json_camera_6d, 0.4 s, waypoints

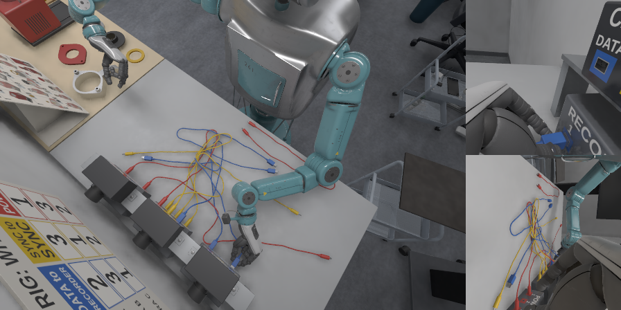R -406 -250 760, -25 87 42, 95 30 -8, 12, tips 16 28 124, 15 66 125, 7 43 74. L 14 336 703, -51 78 35, -79 -59 16, 1, tips 16 -34 124, 16 -57 125, 7 -45 63. Base. Camera 809, 4 -37 -93
{"right": {"position": [-0.406, -0.250, 0.760], "rotation": [0.197, -0.377, 0.905, 0.949, 0.304, -0.080], "gripper": 0.012, "thumb": [0.016, 0.028, 0.124], "index": [0.015, 0.066, 0.125], "middle": [0.007, 0.043, 0.074]}, "left": {"position": [0.014, 0.336, 0.703], "rotation": [-0.331, 0.201, -0.922, -0.794, -0.587, 0.157], "gripper": 0.001, "thumb": [0.016, -0.034, 0.124], "index": [0.016, -0.057, 0.125], "middle": [0.007, -0.045, 0.063]}, "base": [0.000, 0.000, 0.000]}

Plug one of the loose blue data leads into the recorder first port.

{"right": {"position": [-0.407, -0.249, 0.760], "rotation": [0.193, -0.383, 0.904, 0.949, 0.306, -0.073], "gripper": 0.011, "thumb": [0.015, 0.028, 0.124], "index": [0.015, 0.065, 0.125], "middle": [0.007, 0.043, 0.074]}, "left": {"position": [0.009, 0.342, 0.700], "rotation": [-0.307, 0.208, -0.929, -0.793, -0.596, 0.128], "gripper": 0.000, "thumb": [0.020, -0.073, 0.104], "index": [0.024, -0.023, 0.105], "middle": [0.007, -0.045, 0.062]}, "base": [0.000, 0.000, 0.000]}
